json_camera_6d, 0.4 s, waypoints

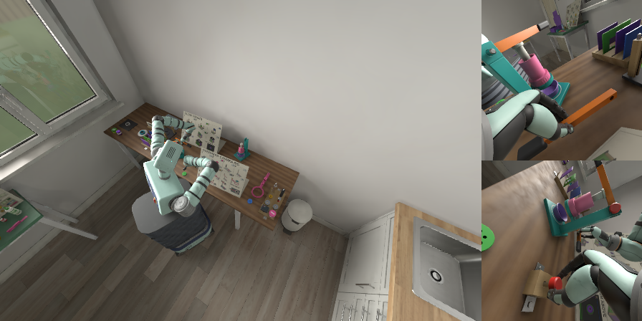R -420 13 1589, 28 40 88, -53 -70 48, 11, tips 13 21 104, 13 54 105, 5 37 62. L -559 -177 1727, -27 34 90, 51 -75 43, 7, tips 12 -30 105, 17 -49 106, 4 -50 105. Base. Camera 1370, 2 -58 -82
{"right": {"position": [-0.420, 0.013, 1.589], "rotation": [-0.803, 0.596, -0.016, -0.528, -0.698, 0.484], "gripper": 0.011, "thumb": [0.013, 0.021, 0.104], "index": [0.013, 0.054, 0.105], "middle": [0.005, 0.037, 0.062]}, "left": {"position": [-0.559, -0.177, 1.727], "rotation": [-0.818, -0.574, -0.028, 0.509, -0.746, 0.429], "gripper": 0.007, "thumb": [0.012, -0.030, 0.105], "index": [0.017, -0.049, 0.106], "middle": [0.004, -0.050, 0.105]}, "base": [0.000, 0.000, 0.000]}

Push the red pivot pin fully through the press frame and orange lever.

{"right": {"position": [-0.421, 0.013, 1.589], "rotation": [-0.803, 0.596, -0.016, -0.528, -0.698, 0.484], "gripper": 0.000, "thumb": [0.014, 0.033, 0.101], "index": [0.015, 0.043, 0.102], "middle": [0.005, 0.037, 0.058]}, "left": {"position": [-0.559, -0.177, 1.726], "rotation": [-0.820, -0.571, -0.032, 0.503, -0.747, 0.435], "gripper": 0.000, "thumb": [0.013, -0.044, 0.100], "index": [0.017, -0.037, 0.102], "middle": [0.004, -0.047, 0.103]}, "base": [0.000, 0.001, 0.000]}
